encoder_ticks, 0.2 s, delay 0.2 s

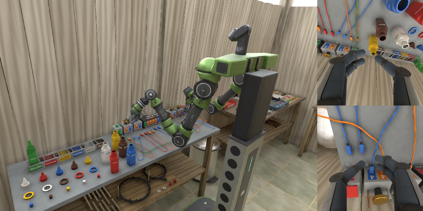R joints 7 29 75 -33 -90 -106, 656 -343 85, 7 9 -99, -11 99 8, 22, tips 0 -20 146, 12 19 146, -12 19 147. L joints 24 11 132 -36 -104 -115, 482 460 271, 43 12 -90, -20 98 3, 22, tips 0 20 145, 12 -19 147, -12 -19 147. Torso joints 698. Base. Camera -559 1152 902, 69 -62 -38, -65 -76 5
2133,2375,2902,1670,1023,840,22,0,-20,146,12,19,146,-12,19,147,2326,2178,3544,1638,865,736,22,0,20,145,12,-19,147,-12,-19,147,698,0,0,2048

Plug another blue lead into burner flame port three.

2202,2364,2915,1670,1063,794,23,0,-20,146,12,19,147,-12,19,147,2326,2178,3544,1637,866,736,22,0,20,145,12,-19,147,-12,-19,147,698,0,0,2048
